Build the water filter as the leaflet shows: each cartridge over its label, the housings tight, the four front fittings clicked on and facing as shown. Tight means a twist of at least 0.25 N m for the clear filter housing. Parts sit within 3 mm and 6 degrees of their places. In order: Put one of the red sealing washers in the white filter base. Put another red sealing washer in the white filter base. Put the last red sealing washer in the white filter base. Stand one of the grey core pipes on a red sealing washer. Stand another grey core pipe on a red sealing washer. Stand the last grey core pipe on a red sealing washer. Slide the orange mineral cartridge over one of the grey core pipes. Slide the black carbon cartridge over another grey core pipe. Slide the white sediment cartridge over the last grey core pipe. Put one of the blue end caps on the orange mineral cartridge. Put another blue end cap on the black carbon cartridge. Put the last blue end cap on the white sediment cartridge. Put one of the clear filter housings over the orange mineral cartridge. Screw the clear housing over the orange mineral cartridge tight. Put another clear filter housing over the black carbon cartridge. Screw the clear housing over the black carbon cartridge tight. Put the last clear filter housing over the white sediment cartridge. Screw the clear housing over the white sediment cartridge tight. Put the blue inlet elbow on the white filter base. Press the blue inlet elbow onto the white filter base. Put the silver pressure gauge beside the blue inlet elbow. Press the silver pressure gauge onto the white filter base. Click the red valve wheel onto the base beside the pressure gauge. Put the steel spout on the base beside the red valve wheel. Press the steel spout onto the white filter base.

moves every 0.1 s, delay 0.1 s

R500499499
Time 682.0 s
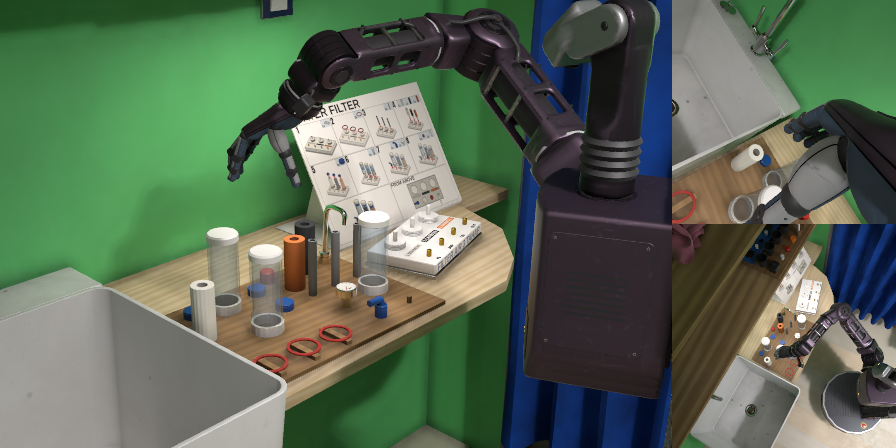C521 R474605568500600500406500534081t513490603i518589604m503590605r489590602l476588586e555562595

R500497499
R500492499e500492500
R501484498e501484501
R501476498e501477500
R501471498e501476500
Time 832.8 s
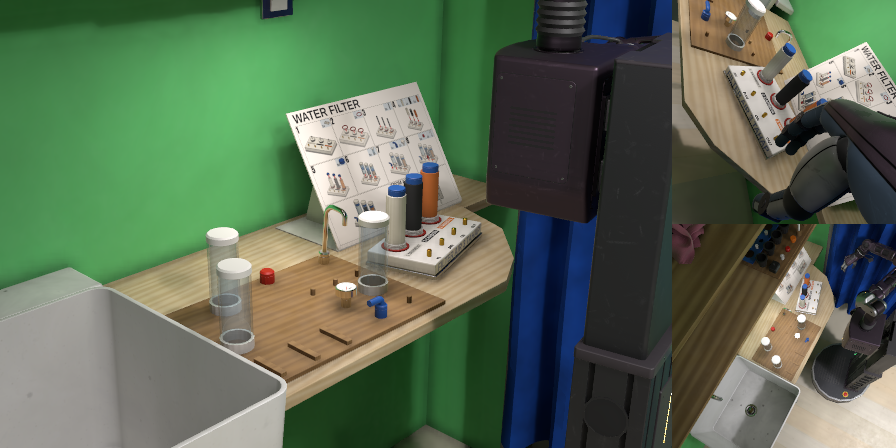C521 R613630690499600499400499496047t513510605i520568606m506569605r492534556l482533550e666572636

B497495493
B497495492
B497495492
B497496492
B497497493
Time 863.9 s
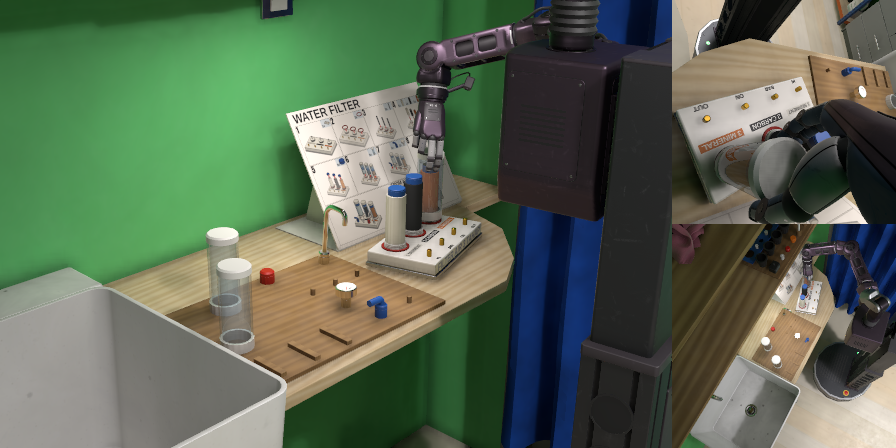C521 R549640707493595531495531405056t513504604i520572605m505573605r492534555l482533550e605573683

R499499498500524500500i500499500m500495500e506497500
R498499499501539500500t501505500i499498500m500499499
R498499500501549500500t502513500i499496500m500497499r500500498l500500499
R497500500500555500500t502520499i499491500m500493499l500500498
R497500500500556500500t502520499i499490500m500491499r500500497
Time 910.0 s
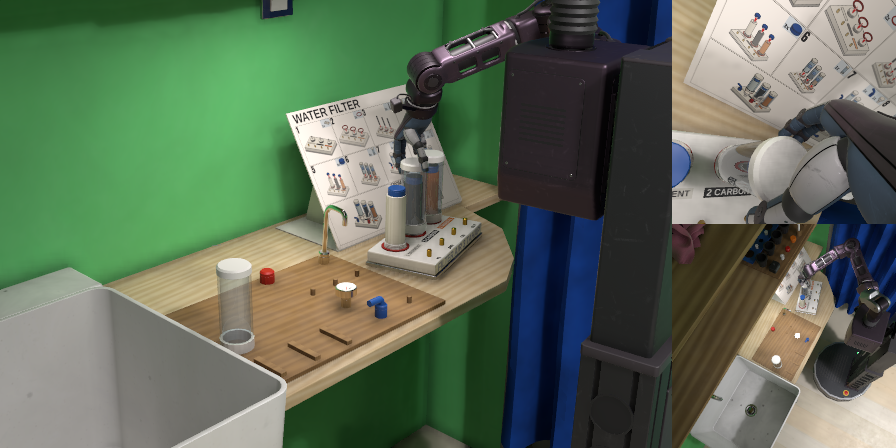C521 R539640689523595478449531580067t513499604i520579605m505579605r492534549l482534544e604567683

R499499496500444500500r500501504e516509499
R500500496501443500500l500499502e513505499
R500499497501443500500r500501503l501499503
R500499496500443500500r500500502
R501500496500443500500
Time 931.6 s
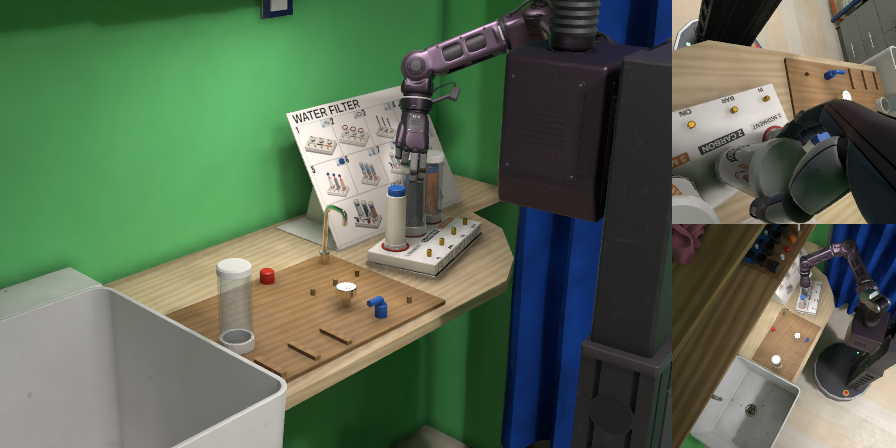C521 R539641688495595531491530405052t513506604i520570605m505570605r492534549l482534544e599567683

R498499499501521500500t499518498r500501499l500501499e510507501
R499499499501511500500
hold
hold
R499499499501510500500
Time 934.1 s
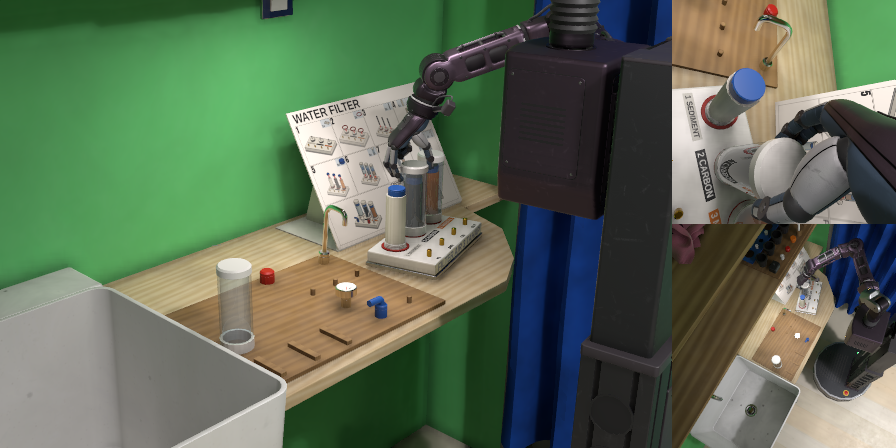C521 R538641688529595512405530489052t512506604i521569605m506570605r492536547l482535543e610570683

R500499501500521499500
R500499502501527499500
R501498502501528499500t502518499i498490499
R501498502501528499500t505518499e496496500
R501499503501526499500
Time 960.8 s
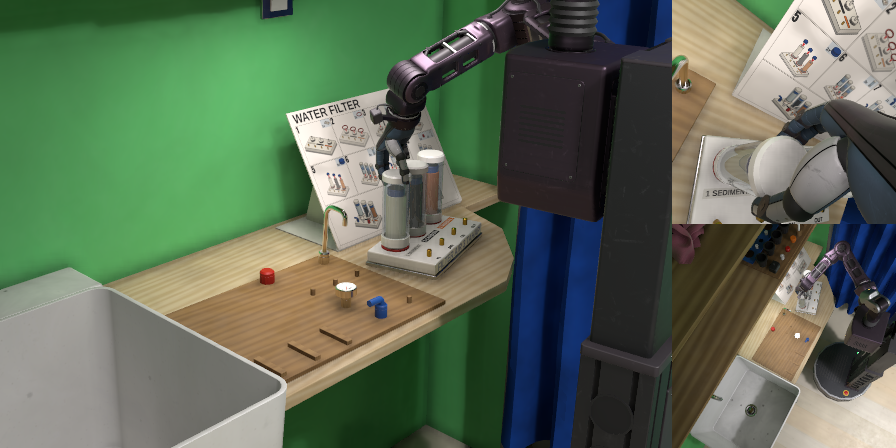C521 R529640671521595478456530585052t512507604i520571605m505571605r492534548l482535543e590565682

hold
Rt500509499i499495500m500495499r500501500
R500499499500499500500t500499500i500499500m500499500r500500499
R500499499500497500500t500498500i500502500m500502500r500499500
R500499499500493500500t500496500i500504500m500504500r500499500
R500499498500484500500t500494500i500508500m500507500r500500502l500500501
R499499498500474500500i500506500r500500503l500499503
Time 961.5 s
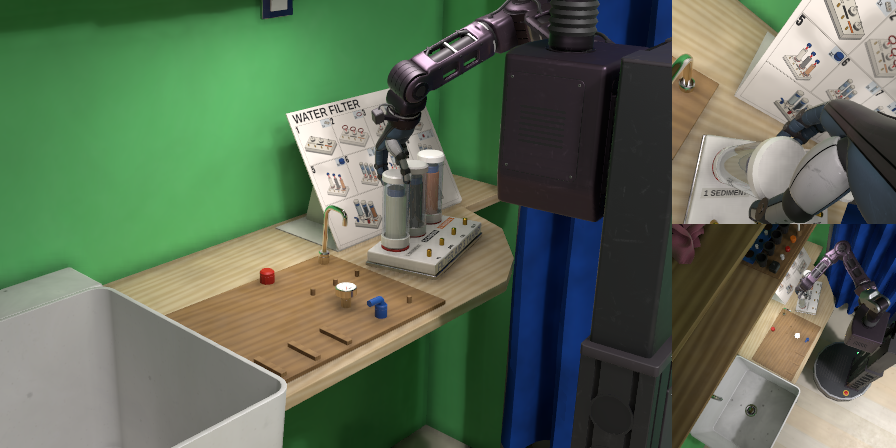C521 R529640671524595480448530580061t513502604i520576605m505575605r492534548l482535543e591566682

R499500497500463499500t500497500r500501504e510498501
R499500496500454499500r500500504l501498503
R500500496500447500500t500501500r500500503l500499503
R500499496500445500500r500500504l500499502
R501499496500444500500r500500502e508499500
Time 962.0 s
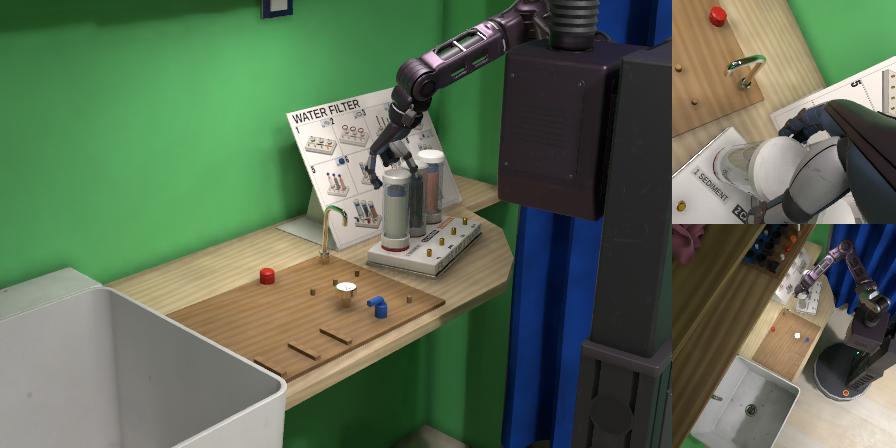C521 R529640670531595500409530528067t513500604i520579605m505579605r492534553l482533548e595566682

R501499496500444500500r500500502l500500501
R501499497500444500500l500500502
R502500497500444500500
R502500498501444500500
R502500498501444500500
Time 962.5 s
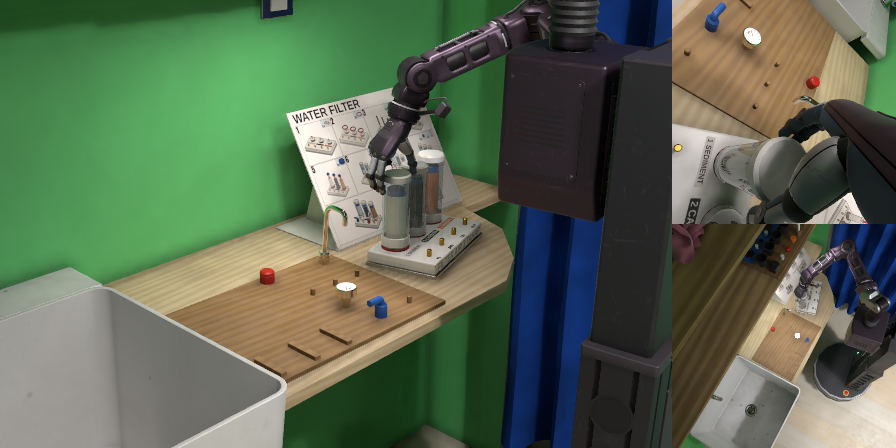C521 R529640670516595527431531435066t513500604i520579605m505579605r492534556l482533550e598568683

R502500498501444500500e489506500
R503500498501444500500
R503499499501444500500
R503500500500444499500e483503498
R502500501500443499500e481496497
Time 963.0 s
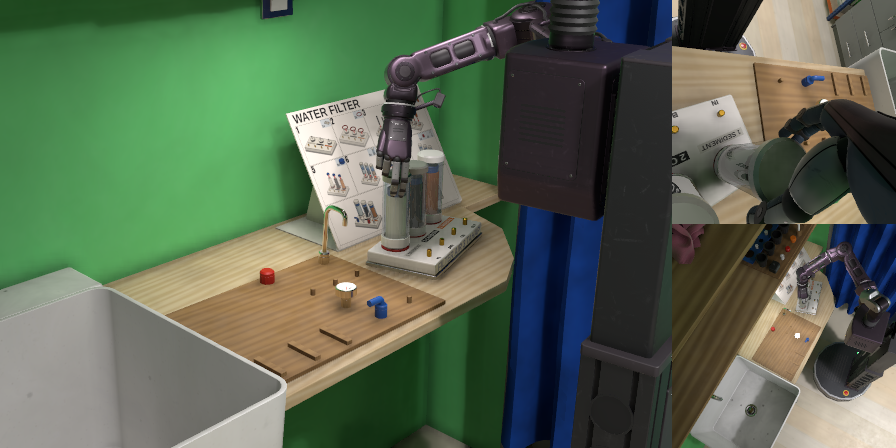C521 R529640670489595531503531405066t513500604i520579605m505579605r492534556l482533550e593571683

R501500501500444500500e478487495
R501499500501449500500e479483494
R501499500501455500500e483484494
R501499500501468500500
R501499500500484500500
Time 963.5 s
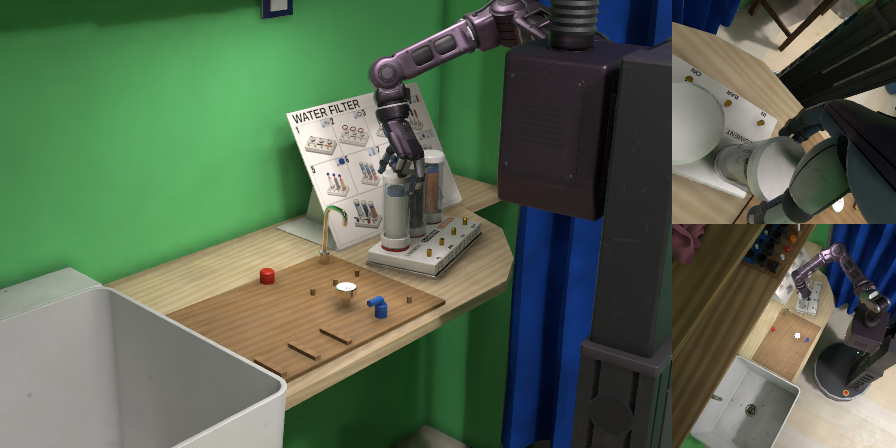C521 R529640670470595512575531441066t513500604i520579605m505579605r492534556l482533550e584565680

hold
hold
hold
R499500498t500506500i499494500m500495500
R499500498500501500500
R500500498500503500500i500494500m500495500
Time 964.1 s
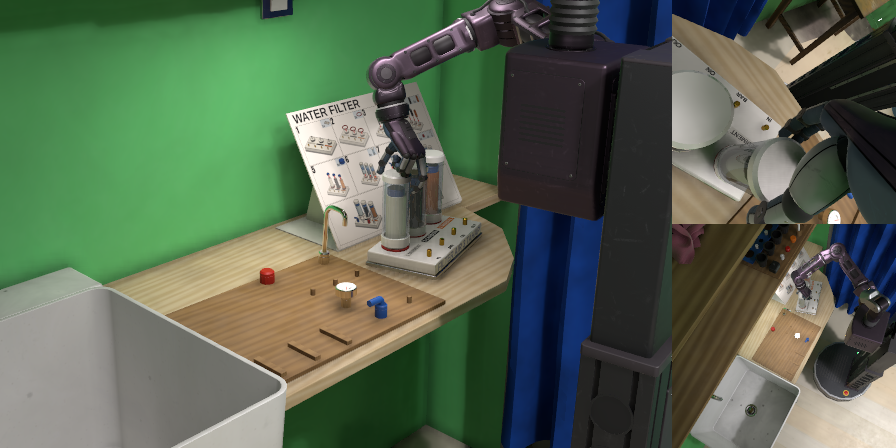C521 R529640670469595510579531447065t513501604i520578605m505578605r492534556l482533550e582565680

R500500498500505500500t500502500i500494500m500495500e502498500
R500500498500514500500t500499500i500494500m500495500e503497500
R500499498500524500500i500499500m500495500
R499499497501539500500t500504500i500499500m500499499
R498499497501550500500t501512500i499496500m500497499r500500499l500500499e514498503
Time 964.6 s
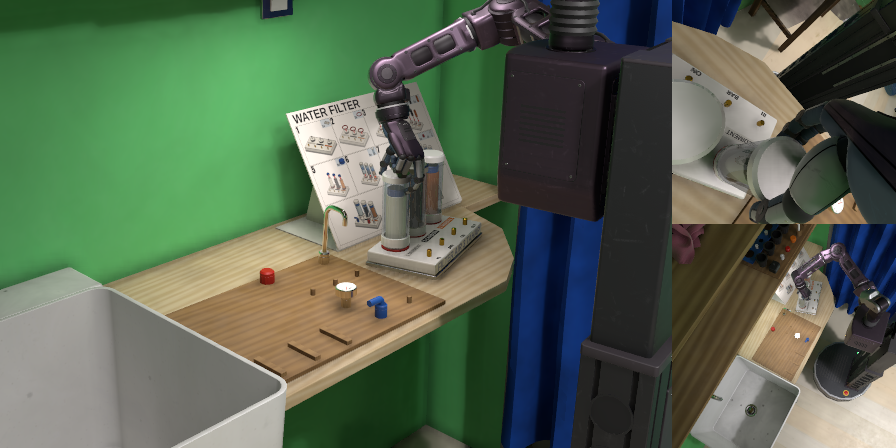C521 R530640670473595517564531430056t512503604i520571605m505571606r492534556l482533550e584565680

R497500497500556501500t501519499i499491500m500494499r500500497l501500498e518502504
R498500497500557501500t503521499i499490500m500492499e522508505
R498500498500558501500i499488499m500491499l501501498
R498500498500557500500t503520498r500500498l501500498
R498500499500557500500r500500498e516502502
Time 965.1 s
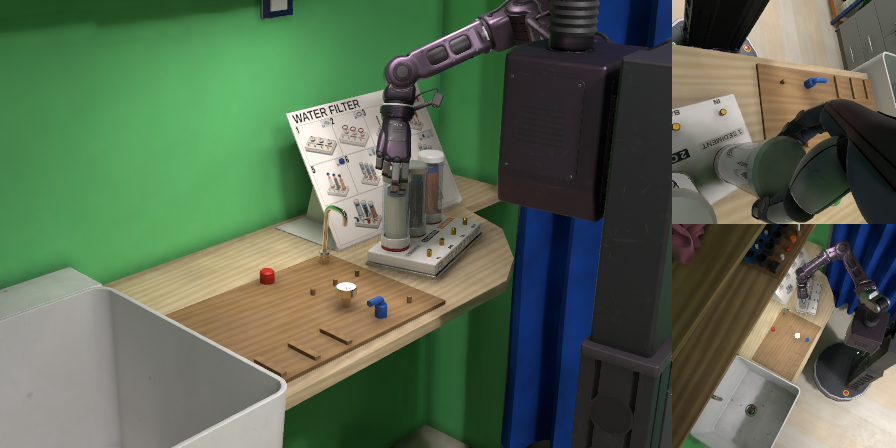C521 R529640670495594532488532406052t511506605i520571605m505570605r492534553l483533548e592566682

R498500499500558500500r500500498l500500498
R498500500500558500500e514504502
R498500500500557500500r499500498l500500498
R499500500501558500500
R499500500501558500500r500500498l500500498
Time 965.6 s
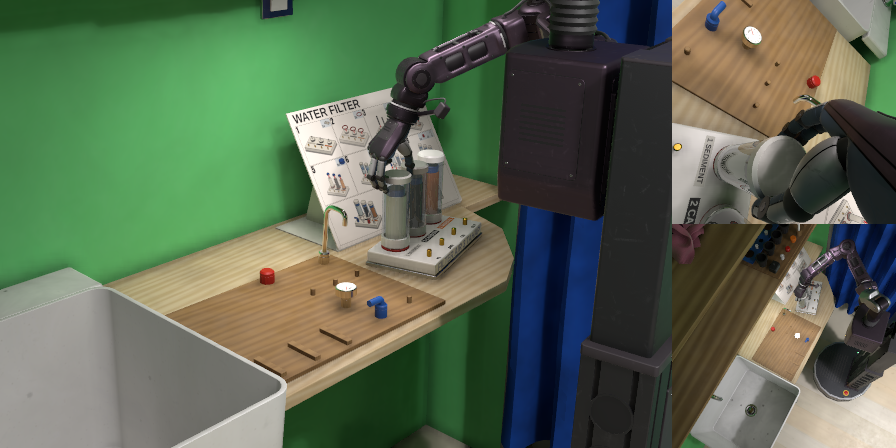C521 R529640670526595519411531466052t512506604i520571605m505570605r492534550l483533545e598566683

R499500500501558500500e494496499
R500500501500557500500
R500500501501557499500t504520498r500501499l500501499
R500500501501557499500e483498498
R500500500501550499500
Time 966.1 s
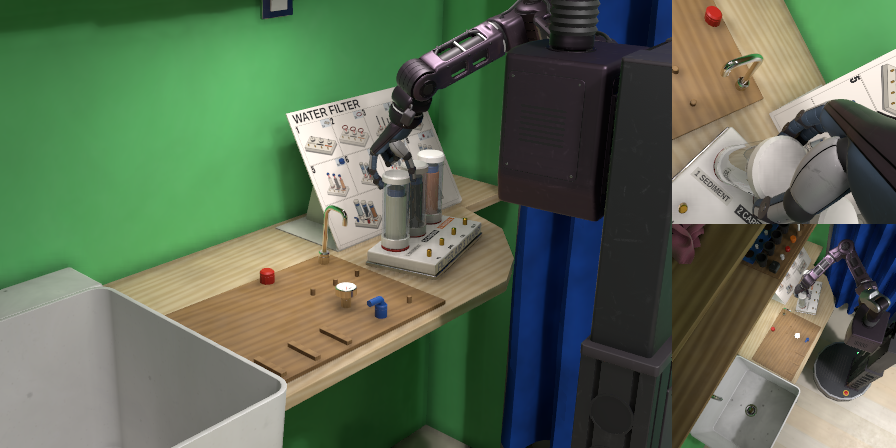C521 R529640671531595492418531548052t511506604i520571605m505570605r492534548l482533544e595566682

R501500500500540500500e486494497
R500500499500524499500t505519498r499501499l500501500
R500499499500510499500
hold
hold
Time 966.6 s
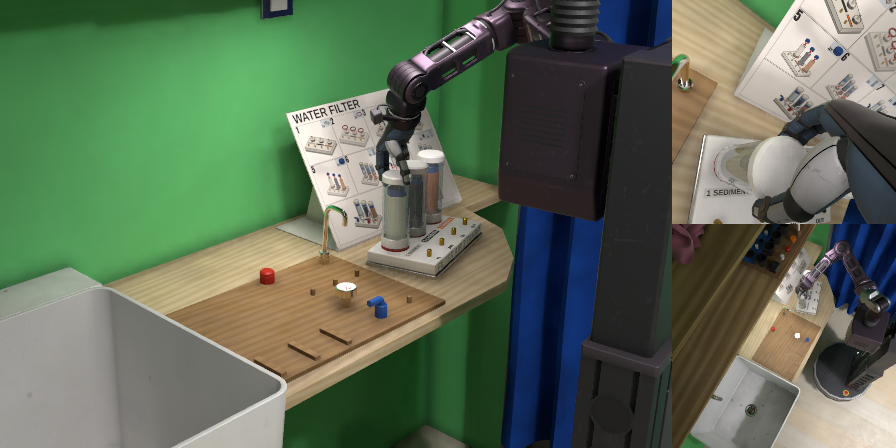C521 R529640671521595477456531584052t512506604i520571605m505570605r491535547l482535543e589564681

hold
Rt502510500i499494500m500496500
R499500498500498499500t499500500i500499500m500499500
R499500498500494499500t500498500i500502500m500502500
R499500498500489499500t500496500i500504500m500504500
R499500498501479500500t501494500i500507500m500508500r500500501l500500501
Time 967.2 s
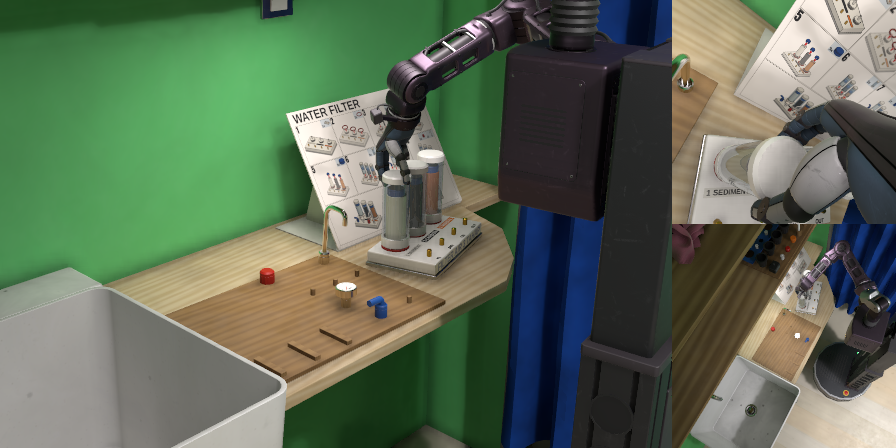C521 R529640671522595477454531583055t512505604i520572605m504571605r491535547l482535543e589564681

R499499498501468500500t501494500i500506500m501508500r501498503l500500503
R500499497500457500500t501497500m501504500r500499505l500498504
R500499496500449500500i500501500r500499503l500499502e517508503
R500500496500445500500t500501500r500500502l501498503e517508503
R500500496500444500500r500500502e511503501
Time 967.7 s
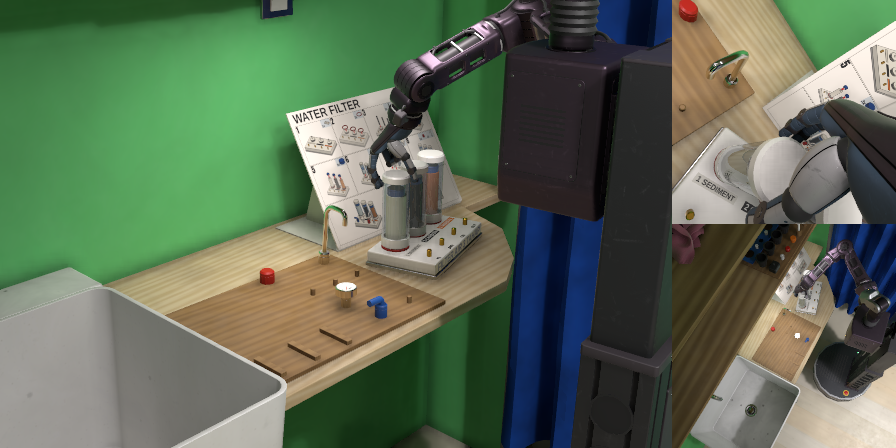C521 R529640670531595493416531544068t513499604i520579605m505579605r492534551l481534546e594566682

R501500497500445500500l501499503
R501499497501444500500r500500502
R502499497501444500500r500500502
R502500497501444500500
R502500498500444500500
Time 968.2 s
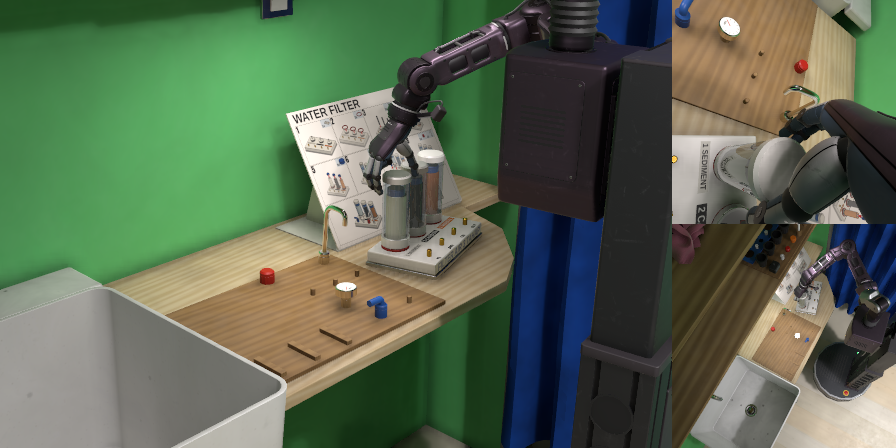C521 R529640670523595522415531457067t513500604i520579605m505579605r492534554l482532549e598568683

R502500498500443500500r500500501e490506500
R503499498500443500500
R503499499501444500500
R503500499501444500500e482500498
R502500500501443500500
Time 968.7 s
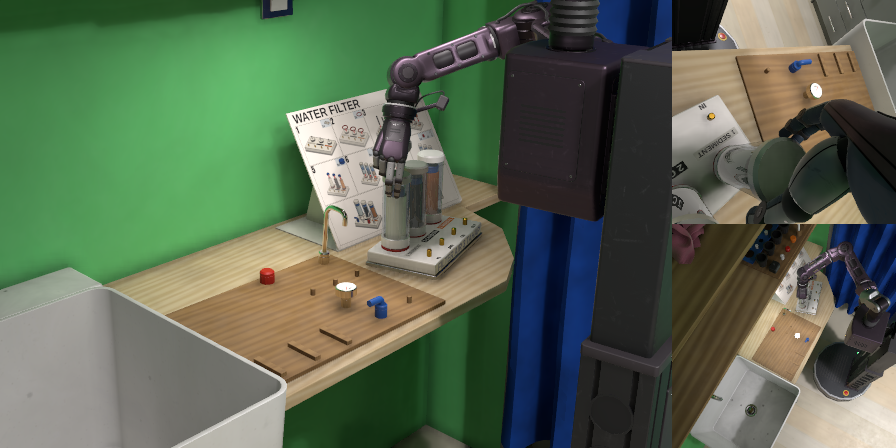C521 R529640670496595532486531406067t513500604i520579605m505579605r492534555l482532550e594571683

R501499500500444500500e479492496
R501500501500445499500e478485494
R501499501501452500500e480483494
R501499501501461500500
R501499500500477500500
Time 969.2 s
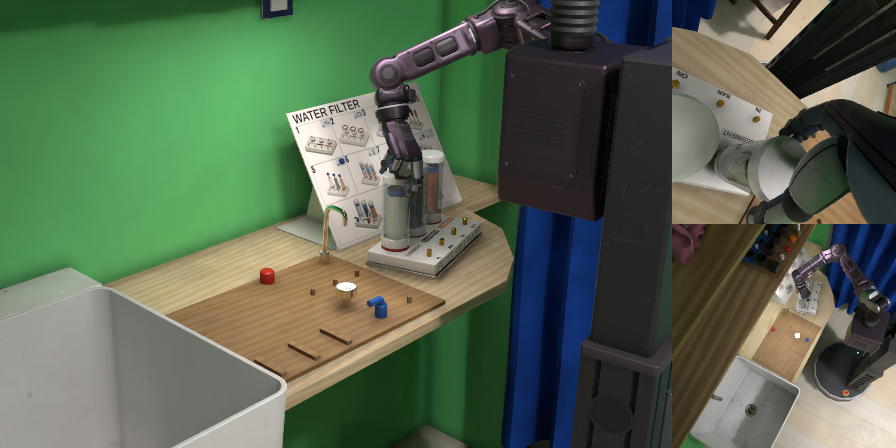C521 R529640670472595516567531433067t513500604i520579605m505579605r492534555l482532550e584566681

R501500499500490500500
hold
hold
hold
R500499499500501500500t500505500i500494500m500495500
R500499499500502500500
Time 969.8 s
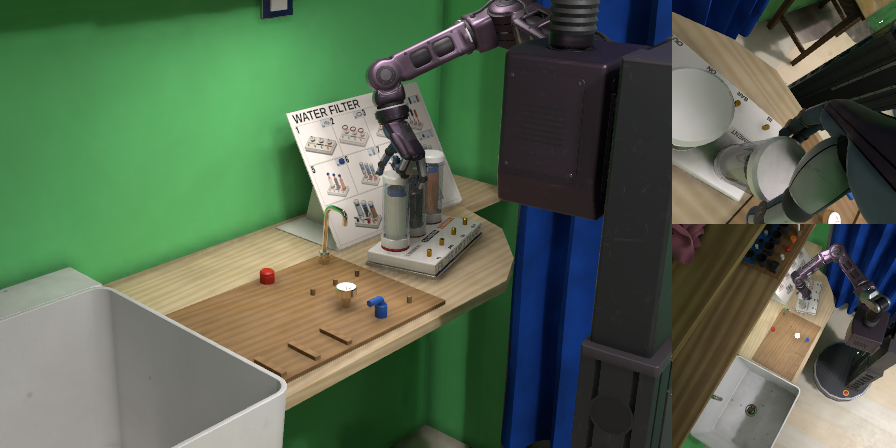C521 R529640670469595509580531448067t513500604i520579605m505579605r492534555l482532550e583566680

R500500499500503500500t500505500m500495500
R500500499500505500500t500505500i500495500m500495500e499496499
R500500498500513500500t500505500i500495500m500495500e502497500
R500499497501524500500t500499500i500499500m500495500
R500499497500539500500t501504500i499498500m500498499
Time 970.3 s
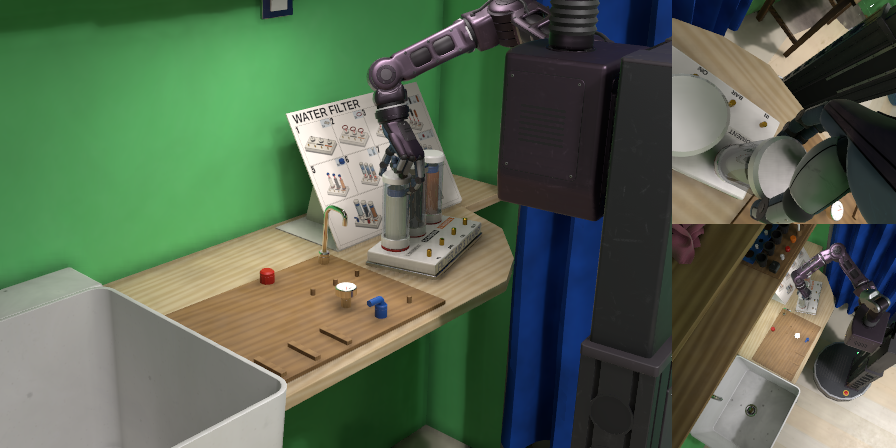C521 R529640670471595514572531438055t512505604i520572605m505572605r492534555l482532550e583565680

R499499497500550500500t501512500i499495500m500496499r500500498l500501499e515499503
R498500497500556500500t502520499i499491500m500493499l501500498
R497500497500558500500t503520499i499490500m500492499r500500497e520503504
R498500498500558500500t502520498m499491499l501500498
R498500498500558501500r500500498l500500498e520504503
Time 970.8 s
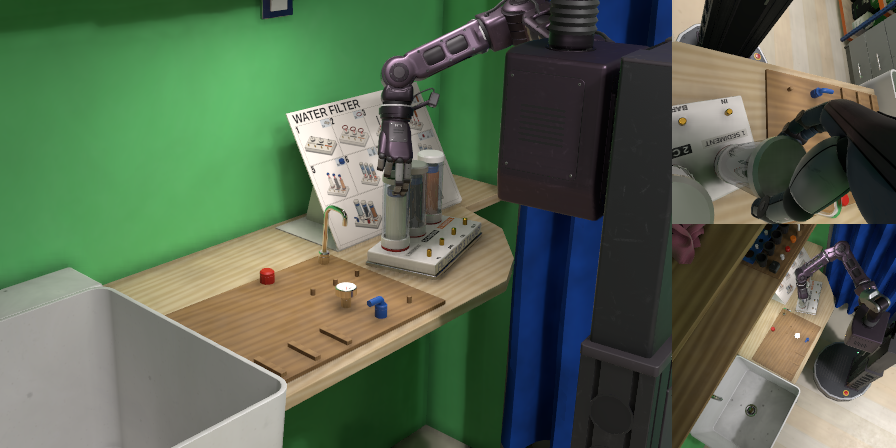C521 R529640670492595531498531405052t512507605i520572605m506571605r492534553l483533548e589566682

R498500498501557500500i499489499r500500498l500500498e517503502
R497500499501557500500r500500498l500500498
R497500500500558500500e511502501
R498499500501558500500t503519498r500500498l500501498
R498500501500558500500
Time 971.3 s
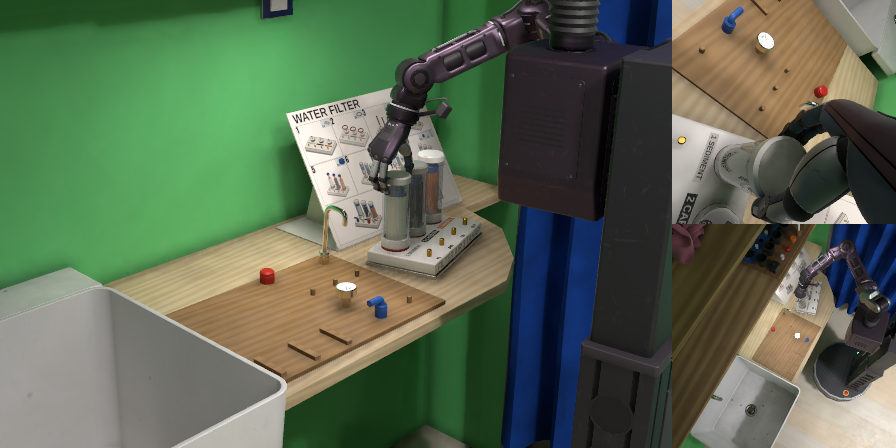C521 R529641670521595524420531449052t512507605i520571605m505571605r492533550l482533545e597566683

R498500501501558500500
R499500501500559500500t502519498r500501498l500501499
R499500501500559500500
R500500501500558500500
R500500502500557499500e483498498
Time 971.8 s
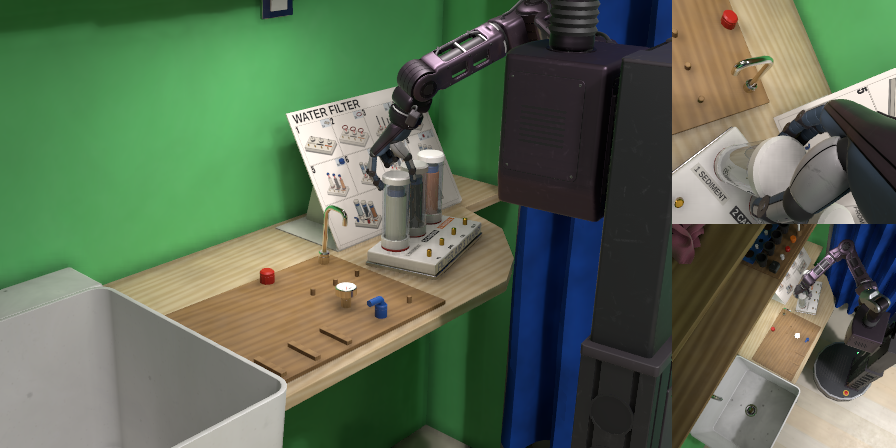C521 R529641670530595492417530547052t512507605i520571605m505571605r492534548l482535543e595567683

R501500501500549499500r499501499l500501499
R501499501501540499500e487496498
R500499500500524499500
R500499500500511499500
hold
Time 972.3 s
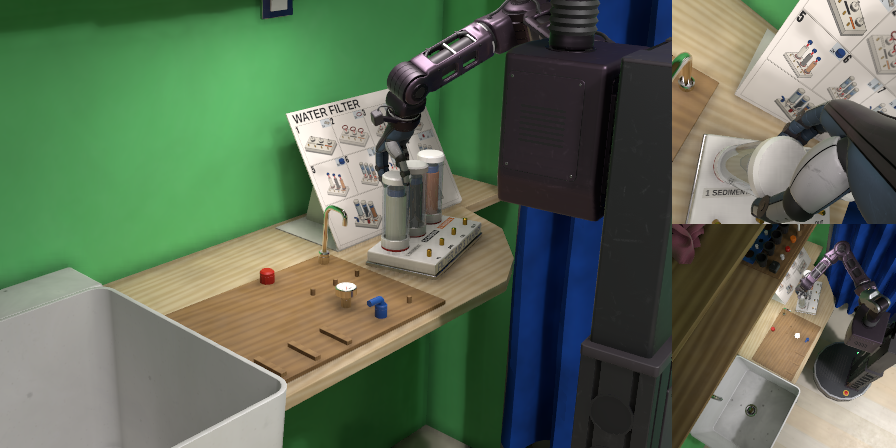C521 R529641671522595477456531584052t512507605i520571605m505571605r491535547l482535542e589566682

hold
hold
R500499499500499500500t500510500i500495500m500496500
R499499499500498500500t500501500i500500501m500499500
R499500499500494500500t500498500i500502500m500502500
R499500498499489499500t500496500i500504500m500504500
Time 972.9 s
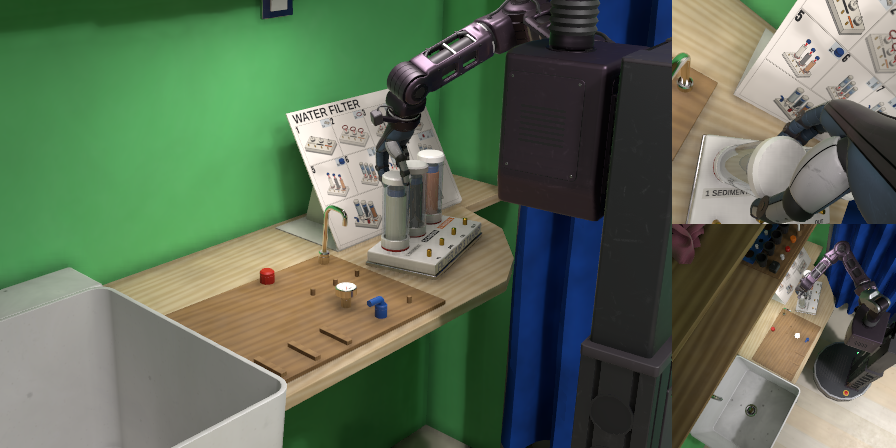C521 R529641671522595478454530584054t513505605i520572606m505571606r491535547l482535542e589566682

R500500498499480499500t500494500i500507500m500508500r500500501l500500501
R499499498500469500500r500499505l501498503e510498501
R499499497500455500500t500498500i500503500r500499504l500499503
R500499496500445500500m501501500l501498505
R500500495500440500500r500500502l500499503
